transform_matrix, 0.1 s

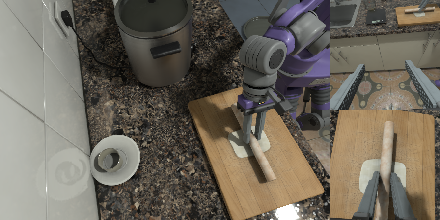R 215 -537 967, 44 -5 -90, 0 -100 5, 22. L 483 52 1173, 4 -79 -61, -100 -4 -2, 80. Camera 371 -785 1551, -47 7 -88, 27 96 -7
right matrix: 0.898 -0.003 0.440 0.215 0.019 -0.999 -0.045 -0.537 0.439 0.049 -0.897 0.967; gripper: 0.022
left matrix: 0.009 -0.999 0.039 0.483 -0.607 -0.036 -0.794 0.052 0.794 -0.016 -0.607 1.173; gripper: 0.080

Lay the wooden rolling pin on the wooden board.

right matrix: 0.898 -0.003 0.439 0.215 0.019 -0.999 -0.045 -0.537 0.439 0.049 -0.897 0.965; gripper: 0.016
left matrix: 0.009 -0.999 0.038 0.483 -0.607 -0.036 -0.794 0.052 0.794 -0.016 -0.607 1.173
